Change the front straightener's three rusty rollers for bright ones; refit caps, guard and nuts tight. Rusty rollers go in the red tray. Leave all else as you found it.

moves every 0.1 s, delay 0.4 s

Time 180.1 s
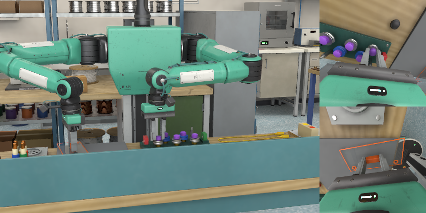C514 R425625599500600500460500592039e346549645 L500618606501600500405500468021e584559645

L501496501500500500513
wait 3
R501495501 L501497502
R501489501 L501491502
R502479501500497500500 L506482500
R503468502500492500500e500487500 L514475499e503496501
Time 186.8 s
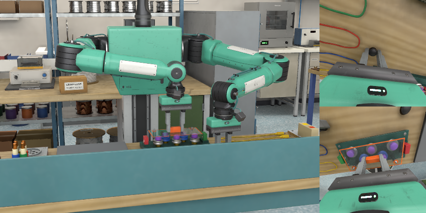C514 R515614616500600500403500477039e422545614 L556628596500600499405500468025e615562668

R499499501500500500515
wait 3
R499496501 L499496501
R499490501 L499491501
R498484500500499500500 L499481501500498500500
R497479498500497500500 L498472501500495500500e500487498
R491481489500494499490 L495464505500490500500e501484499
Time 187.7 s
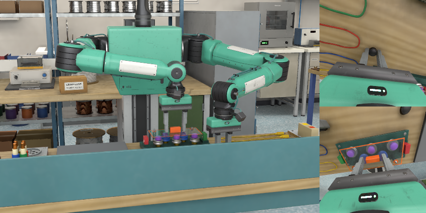C514 R515614616500600500403500477054e422545614 L556628596500600499405500468025e615562668

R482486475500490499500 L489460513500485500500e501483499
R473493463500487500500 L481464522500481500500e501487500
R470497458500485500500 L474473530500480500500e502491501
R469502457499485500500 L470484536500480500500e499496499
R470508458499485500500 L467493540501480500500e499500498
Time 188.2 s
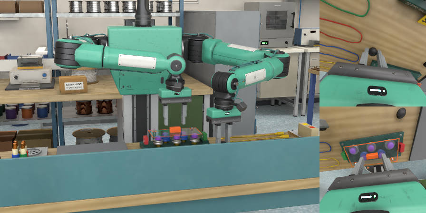C514 R513606613500600500404501470044e418541614 L555616597500600499409500459026e616556668

R474516462499486500500 L467498540501480500500
R479531471500486500500 L468504539501480500500
R486533480500486500500e497516499 L473504532500480500500
R493531492499487500500 L481508523500480501500
R498522498499491500500 L489508514500485501500
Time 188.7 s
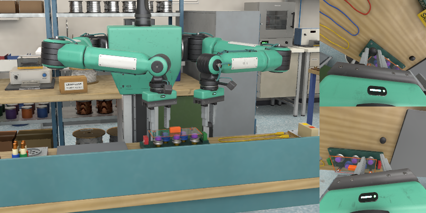C514 R499607591500600500416500447044e408545615 L541606614500600499429500429025e616553668

R500513501 L496507507
R500504501 L499504502500498500500
hold
hold
R499499501
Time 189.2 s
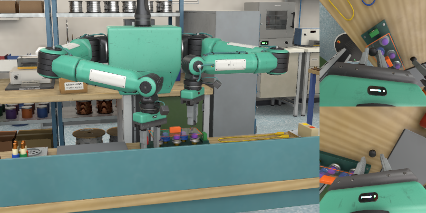C514 R494622583500600500428500430044e407551615 L531610626500600499454499411025e614556666

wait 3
R500499501 L500499501
hold
hold
R500499501
hold
hold
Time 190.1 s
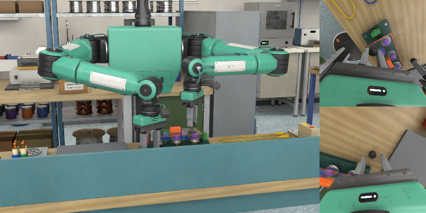C514 R494622583500600500428500430044e407551615 L531610626500600499455499411025e615556666

L499502501
L499504501
L500505501
L500504501
hold
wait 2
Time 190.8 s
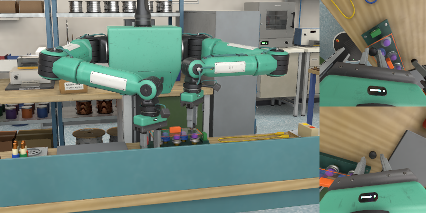C514 R494622583500600500428500430044e407551615 L531612626500600499455499411025e615557666

L500502501500522500500
L500502501500544499500
L500502501500555499500
L500502501500556500500e499497499
L500502501500556500500
L500502501500556499500
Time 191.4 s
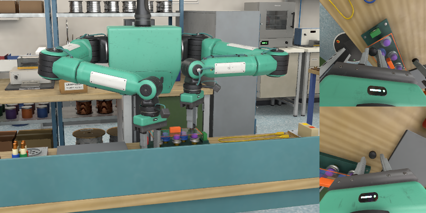C514 R494622583500600500428500430044e407551614 L531612626500600499438499421025e614557666

L500502501500556499500e498497498
L500502501500557499500
L500502501500556499500
L500502501500556499500
L500502501500556499500e498496498
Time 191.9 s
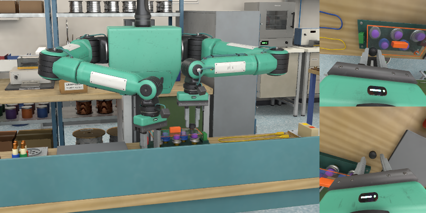C514 R494622583500600500428500430044e407552614 L531612626500600499400500508025e615555666

L500502501500556499500
L499502501500556499500
L499502501500556499500
L499502501500556499500e500499499
L499502501500556500500
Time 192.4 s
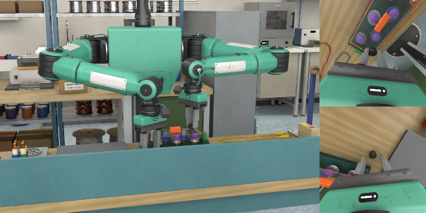C514 R494622583500600500428500430044e407551615 L531612626500600499453501588025e615553666

L500502501500556500500e499496499
L500502501500556500500
L500502501500556499500
L500502501500556499500
L500502501500556500500e499497499
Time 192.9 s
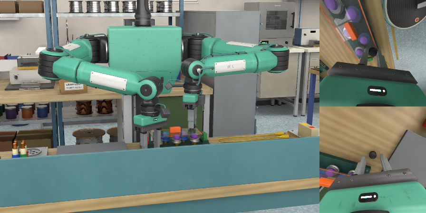C514 R494622583500600500428500430044e407552614 L531612626500600499548500588025e614552666

L500502501500556500500
L500502502500556499500
L500502502500556499500
L500502501500557499500e500498499
L500502501500553499500
